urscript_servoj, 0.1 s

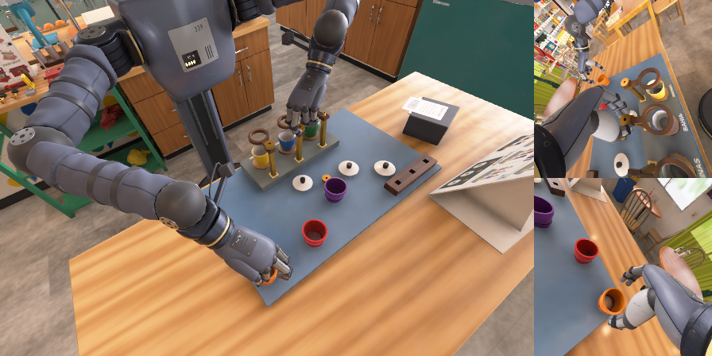R joints 83 41 -87 74 83 -50 3, 685 -208 93, 0 0 -100, 86 50 0, 71, tips 15 4 124, 24 90 126, 6 90 125, -10 41 66, -21 39 60. L joints 107 45 -107 110 109 -45 -16, 485 79 167, 0 0 -100, -29 96 0, 18, tips 15 -30 125, 24 -62 125, 6 -63 126, -10 -43 56, -22 -42 51. Torso joints 701. Base. Camera 860 -269 589, -54 32 -78, 61 78 -10
servoj([1.4405, 0.7104, -1.5154, 1.2832, 1.4476, -0.8702, 0.0609]) # right
rq_move(66) # right
set_thumb([0.015, 0.004, 0.124]) # right
set_index([0.024, 0.090, 0.126]) # right
set_middle([0.006, 0.090, 0.125]) # right
set_ring([-0.010, 0.041, 0.066]) # right
set_little([-0.021, 0.039, 0.060]) # right
servoj([1.8660, 0.7829, -1.8758, 1.9120, 1.9050, -0.7875, -0.2750]) # left
rq_move(208) # left
set_thumb([0.015, -0.030, 0.125]) # left
set_index([0.024, -0.062, 0.125]) # left
set_middle([0.006, -0.063, 0.126]) # left
set_ring([-0.010, -0.043, 0.056]) # left
set_little([-0.022, -0.042, 0.051]) # left
set_torso([0.701])
set_base([0.000, 0.000, 0.0000])

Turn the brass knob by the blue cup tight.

servoj([1.4409, 0.7114, -1.5158, 1.2859, 1.4464, -0.8705, 0.0630]) # right
rq_move(67) # right
set_index([0.024, 0.090, 0.125]) # right
set_ring([-0.010, 0.041, 0.065]) # right
set_little([-0.021, 0.039, 0.059]) # right
servoj([1.8911, 0.7846, -1.9043, 1.9409, 1.8426, -0.7560, -0.1549]) # left
rq_move(201) # left
set_thumb([0.015, -0.028, 0.125]) # left
set_index([0.024, -0.064, 0.125]) # left
set_middle([0.006, -0.065, 0.126]) # left
set_ring([-0.010, -0.041, 0.056]) # left
set_little([-0.021, -0.042, 0.051]) # left
set_base([0.000, 0.000, 0.0002])
